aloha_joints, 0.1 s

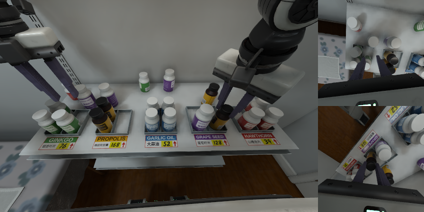R joints 128 49 -101 127 110 -99 -49, 351 -229 96, 13 -20 -97, 84 54 0, 34. L joints 120 56 -95 104 -68 105 -115, 413 275 127, 0 0 -100, 26 -97 0, 42. Torso joints 343. Base. Head -3 48. Camera 149 -4 350, 67 -4 -74, -6 -100 0
[2.102, 0.976, -1.667, 1.819, -1.190, 1.824, -2.000, 0.33, 2.231, 0.854, -1.771, 2.212, 1.914, -1.733, -0.847, 0.27, 0.343, 0.000, 0.000, 0.000, -0.056, 0.838]

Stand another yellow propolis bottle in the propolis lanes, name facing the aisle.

[2.103, 0.976, -1.666, 1.820, -1.190, 1.824, -2.000, 0.33, 2.241, 0.852, -1.761, 2.201, 1.929, -1.746, -0.853, 0.19, 0.343, 0.000, 0.000, 0.000, -0.058, 0.837]
